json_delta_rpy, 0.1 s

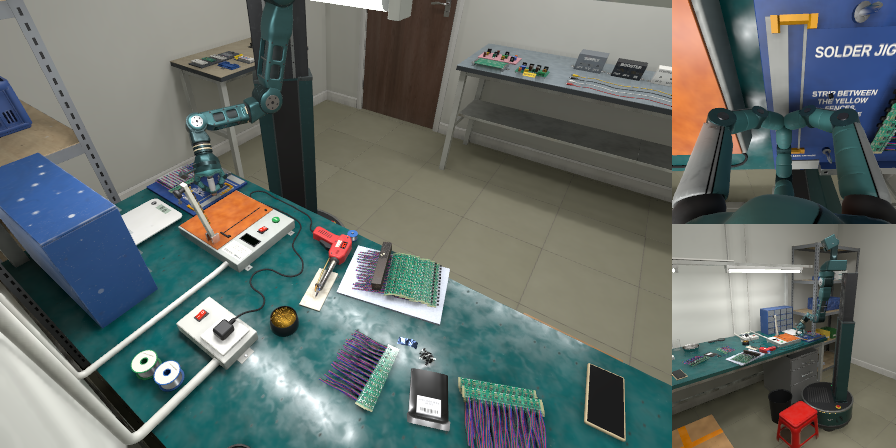R 277 -301 785, 0 -1 -100, -98 -20 0, 2, tips 0 -9 137, 8 4 137, -8 5 136. Base. Camera 1396 -67 1560, -74 14 -66, 19 98 0

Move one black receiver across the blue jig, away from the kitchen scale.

{"arm": {"position": {"x": -14.5, "y": 13.9, "z": -0.6}, "rotation": {"roll": -0.1, "pitch": 0.1, "yaw": -1.8}, "grip": 0.00}}
